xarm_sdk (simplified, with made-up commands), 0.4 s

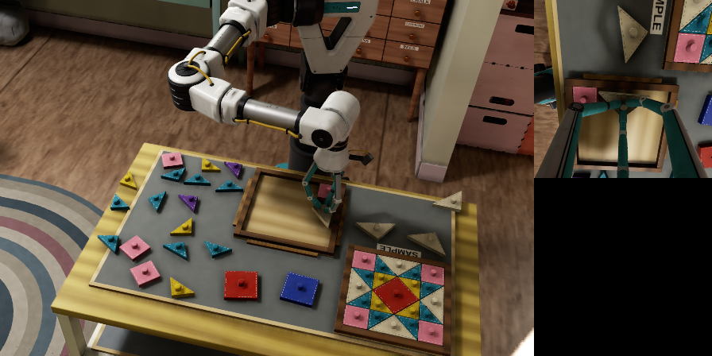R 539 -100 878, 0 0 -100, 69 -72 0, 9, tips 0 -10 199, 10 6 199, -10 6 199. Base. Camera 1578 -434 1992, -71 13 -69, 13 99 5
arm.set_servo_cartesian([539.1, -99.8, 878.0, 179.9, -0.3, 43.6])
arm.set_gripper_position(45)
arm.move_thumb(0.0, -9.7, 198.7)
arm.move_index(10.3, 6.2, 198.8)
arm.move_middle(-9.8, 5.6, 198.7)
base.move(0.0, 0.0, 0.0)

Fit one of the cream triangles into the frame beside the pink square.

arm.set_servo_cartesian([538.2, -97.4, 873.5, 179.9, 0.2, 45.1])
arm.set_gripper_position(0)
arm.move_thumb(0.0, 2.6, 194.2)
arm.move_index(-7.5, -3.0, 191.8)
arm.move_middle(6.4, -3.6, 191.5)
base.move(0.0, 0.2, 0.0)
